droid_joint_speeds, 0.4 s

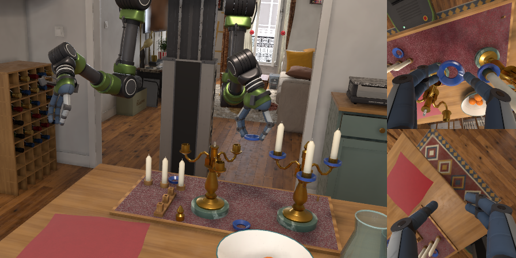R joints 21 4 117 40 -86 114, 539 -319 255, 34 -7 -94, -64 -75 -17, 51, tips 0 -35 145, 12 33 146, -12 33 146. L joints 7 3 122 -33 -99 -133, 462 327 253, 5 -2 -100, 40 92 0, 46, tips 0 31 145, 12 -32 147, -12 -31 146. Torso joints 679. Base. Camera 1687 325 632, -94 -15 -30, -18 98 6

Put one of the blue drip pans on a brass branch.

[0.00, 0.00, 0.01, 0.00, 0.00, 0.00, 0.60, 0.000, 0.000, 0.000, 0.000, 0.000, 0.000, 0.000, 0.000, 0.000, -0.22, 0.21, -0.21, 0.04, -0.03, -0.02, 0.75, 0.000, 0.000, 0.000, 0.000, 0.000, 0.000, 0.000, 0.000, 0.000, 0.000, 0.000, 0.000, 0.000]
